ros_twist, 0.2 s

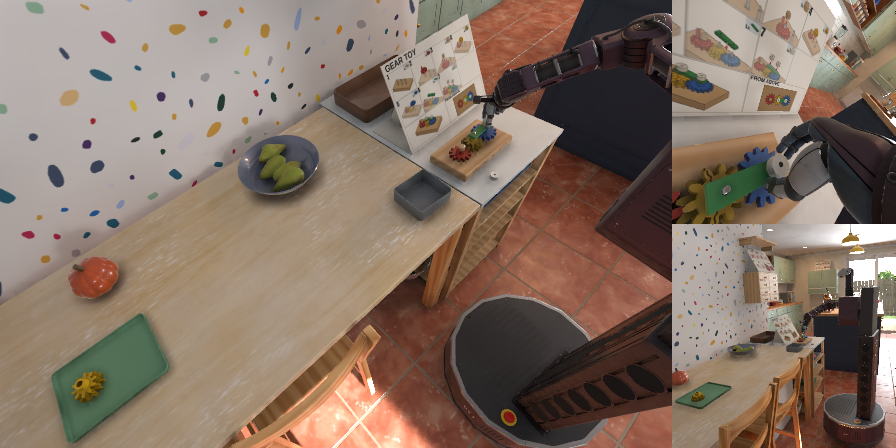R 568 -219 99, 0 1 -100, 70 -71 -1, 32, tips 13 17 104, 20 61 105, 5 61 105, -8 34 56, -18 33 50. Base. Camera 54 605 809, 54 -25 -81, -55 -83 -11

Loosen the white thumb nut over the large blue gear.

twist: {linear: {x: -0.001, y: -0.001, z: -0.002}, angular: {x: -0.04, y: 0.01, z: -1.91}}
gripper: {position: 0.030}
thumb: {thumb_x: 0.000, thumb_y: 0.013, thumb_z: 0.000}
index: {index_x: 0.000, index_y: -0.010, index_z: 0.000}
middle: {middle_x: 0.000, middle_y: -0.009, middle_z: 0.000}
ring: {ring_x: 0.000, ring_y: 0.000, ring_z: 0.000}
little: {little_x: 0.000, little_y: 0.000, little_z: 0.000}
cmd_vel: {linear: {x: 0.000, y: 0.000}, angular: {z: 0.00}}
